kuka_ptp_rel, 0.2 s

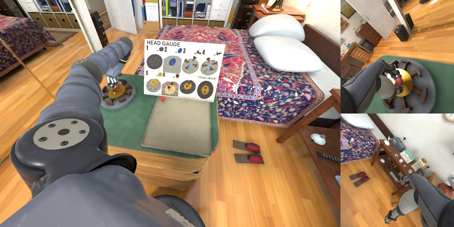R joints 113 43 -93 108 -107 103 -83, 539 -212 294, 0 0 -100, 80 -60 0, 96, tips 15 -12 123, 21 106 124, 4 106 125, -13 107 122, -28 104 102. L joints 69 63 -68 39 60 -115 141, 394 694 69, 0 -1 -100, 99 -16 0, 20, tips 15 -29 125, 24 -64 126, 6 -64 127, -10 -41 66, -21 -40 59. Torso joints 597. Base. Camera 109 49 554, 49 41 -77, 64 -77 0

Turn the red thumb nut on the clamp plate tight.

R: PTP_REL {A1 -0.01, A2 0.05, A3 0.00, A4 0.00, A5 -0.01, A6 -0.03, A7 -0.04}
L: PTP_REL {A1 -0.86, A2 1.42, A3 -0.03, A4 3.53, A5 -0.06, A6 0.53, A7 -0.97}
L: GRIP(4.7)
L: SET_thumb({thumb_x 0.1, thumb_y -5.0, thumb_z -1.7})
L: SET_index({index_x -0.3, index_y -1.4, index_z -1.1})
L: SET_middle({middle_x 0.0, middle_y 1.1, middle_z -2.0})
